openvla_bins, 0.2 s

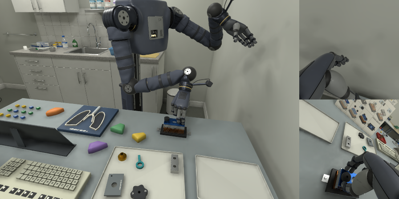R 159 95 790, 0 89 46, -42 42 -80, 30, tips 15 25 125, 24 69 126, 6 69 125, -10 42 63, -22 40 56. L 462 -283 790, 13 93 -34, -95 2 -32, 96, tips 15 12 123, 21 -106 124, 4 -106 125, -13 -107 122, -28 -104 102. Base. Camera 535, 0 -89 -46

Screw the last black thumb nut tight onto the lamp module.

128 128 128 128 117 122 80 128 128 128 128 128 128 128 128 128 128 128 128 129 128 129 128 128 128 128 128 128 255 128 128 128 128 128 128 128 128 128 128 128 128 128 128 128 128 128 128
